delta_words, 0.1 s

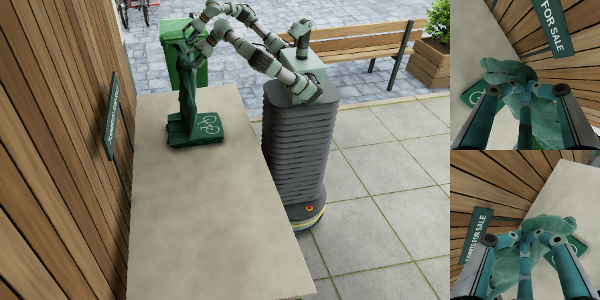R -254 775 1871, -70 71 -12, 70 71 12, 2, tips 0 -11 145, 7 4 143, -6 4 143. L -204 775 1560, -70 70 -11, -69 -71 -12, 0, tips 0 10 144, 5 -4 142, -5 -1 142. Base. Camera 2117, -2 65 76, 100 4 0

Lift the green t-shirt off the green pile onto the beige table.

R left 1 up 26 near 3 tipleft 2 open 16t500522486i475486480m524486479 L left 1 up 26 near 3 tipnear 1 tipleft 2 open 18t500480487i477514481m523512481 B500500500
